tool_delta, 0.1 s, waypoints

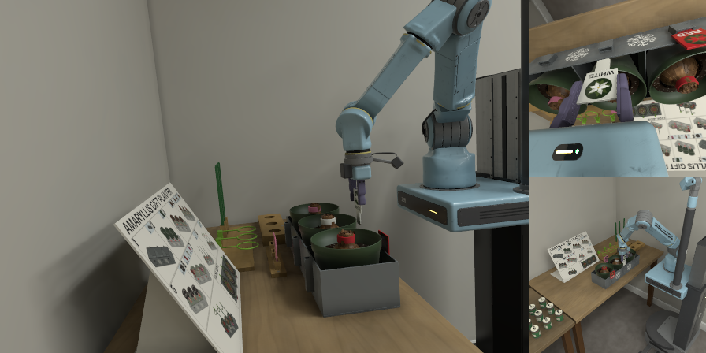R 224 189 869, 0 100 -1, 8 -1 -100, 49. Base. Camera 369, -1 12 99, 100 9 0

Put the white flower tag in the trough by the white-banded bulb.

R500500530500500501495 B500501500
